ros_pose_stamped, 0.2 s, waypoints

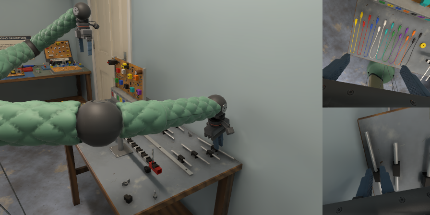R 1091 -9 47, 24 14 -96, -85 -45 -28, 17. L 492 536 367, 0 0 -100, 47 -88 0, 110. Camera 674 -833 577, 17 91 -38, 98 -17 3
right_pose: {position: {x: 1.0908, y: -0.0087, z: 0.0471}, orientation: {x: -0.849, y: 0.509, z: -0.070, w: 0.122}}
right_gripper: {position: 0.0168}
left_pose: {position: {x: 0.4916, y: 0.5356, z: 0.3675}, orientation: {x: -0.971, y: -0.240, z: 0.000, w: 0.002}}
left_gripper: {position: 0.1100}

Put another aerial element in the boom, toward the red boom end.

right_pose: {position: {x: 1.0930, y: -0.0081, z: 0.0451}, orientation: {x: -0.843, y: 0.517, z: -0.077, w: 0.127}}
left_pose: {position: {x: 0.4914, y: 0.5355, z: 0.3677}, orientation: {x: -0.971, y: -0.240, z: 0.000, w: 0.001}}
